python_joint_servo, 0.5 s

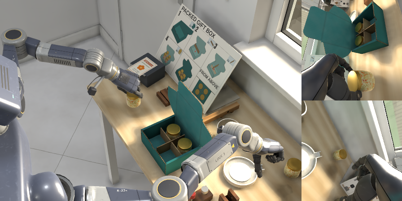R joints 24 93 -98 37 70 -52 5, 761 -315 964, 7 -42 -91, 99 17 0, 51, tips 15 1 124, 15 92 125, 7 43 74, -10 40 66, -21 39 59. L joints 63 90 -95 102 76 -44 -19, 544 230 937, 34 24 -91, -57 82 0, 32, tips 15 -14 124, 15 -77 125, 6 -45 62, -10 -43 56, -22 -42 51. Torso joints 535. Base. Camera 60 -774 2104, 33 59 -74, 86 -50 -1
right.servo_j([0.414, 1.626, -1.712, 0.648, 1.225, -0.912, 0.094])
right.gripper.move(0.051)
right.move_thumb(0.015, 0.001, 0.124)
right.move_index(0.015, 0.092, 0.125)
right.move_middle(0.007, 0.043, 0.074)
right.move_ring(-0.010, 0.040, 0.066)
right.move_little(-0.021, 0.039, 0.059)
left.servo_j([1.097, 1.568, -1.651, 1.785, 1.323, -0.761, -0.325])
left.gripper.move(0.032)
left.move_thumb(0.015, -0.014, 0.124)
left.move_index(0.015, -0.077, 0.125)
left.move_middle(0.006, -0.045, 0.062)
left.move_ring(-0.010, -0.043, 0.056)
left.move_little(-0.022, -0.042, 0.051)
torso.move(0.535)
base.move(0.000, 0.000, 0.000)

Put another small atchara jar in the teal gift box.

right.servo_j([0.416, 1.614, -1.698, 0.651, 1.204, -0.911, 0.098])
left.servo_j([0.779, 1.546, -1.655, 1.788, 1.048, -0.863, 0.064])
left.gripper.move(0.016)
left.move_thumb(0.016, -0.032, 0.121)
left.move_index(0.017, -0.059, 0.121)
left.move_ring(-0.010, -0.044, 0.056)
left.move_little(-0.021, -0.041, 0.052)
torso.move(0.540)
